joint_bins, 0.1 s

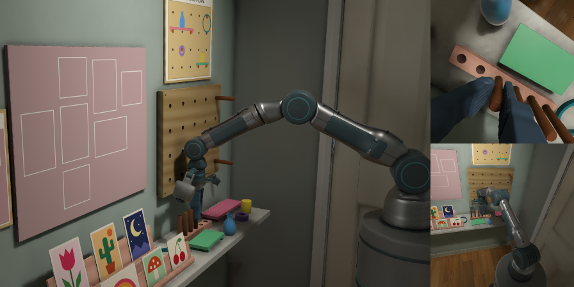R joints -28 57 64 0 59 -1, 656 333 75, 0 0 -100, -49 87 0, 14. Torso joints 131. Base. Camera -457 1544 665, 64 -75 -19, -76 -65 2

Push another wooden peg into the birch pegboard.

128 128 127 128 129 128 0 128 128 128 128
